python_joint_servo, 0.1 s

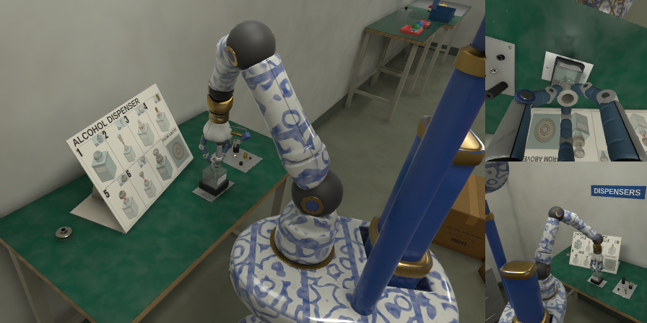R joints 16 31 -44 114 30 46 -123, 319 -321 115, 0 0 -100, 70 72 0, 18, tips 0 -15 146, 16 9 146, -15 9 146. Torso joints 533. Base. Camera 226 635 792, 1 -82 -57, -99 -8 10
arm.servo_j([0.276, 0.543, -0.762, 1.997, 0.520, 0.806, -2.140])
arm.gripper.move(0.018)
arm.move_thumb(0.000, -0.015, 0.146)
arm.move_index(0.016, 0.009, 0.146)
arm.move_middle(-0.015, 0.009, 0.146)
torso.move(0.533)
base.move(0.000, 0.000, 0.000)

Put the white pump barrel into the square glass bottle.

arm.servo_j([0.282, 0.551, -0.754, 2.000, 0.529, 0.797, -2.140])
arm.gripper.move(0.004)
arm.move_index(0.014, 0.008, 0.146)
arm.move_middle(-0.014, 0.008, 0.145)
